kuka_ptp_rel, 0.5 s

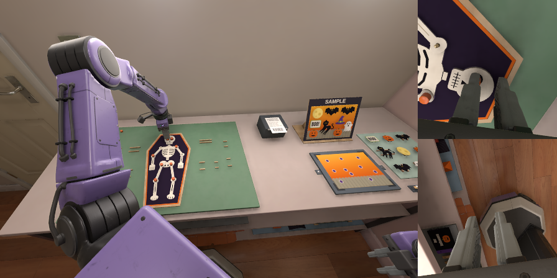R joints 151 67 21 127 -54 -84 -60, 397 -308 899, 0 1 -100, -78 -63 -1, 22. L joints 143 35 -24 92 -3 -47 -57, 436 538 843, 0 0 -100, 65 76 0, 22. Torso joints 700. Base. Head 35 48. Camera 110 41 1415, 55 39 -74, 58 -82 0

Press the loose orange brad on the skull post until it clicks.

R: PTP_REL {A1 2.02, A2 2.18, A3 -1.48, A4 1.02, A5 -0.65, A6 -1.26, A7 0.23}
L: PTP_REL {A1 7.14, A2 -1.75, A3 -5.57, A4 1.75, A5 2.88, A6 -3.95, A7 3.93}
L: GRIP(21.8)
SET_base({forward 0.0, left 0.0, turn_left -0.05})
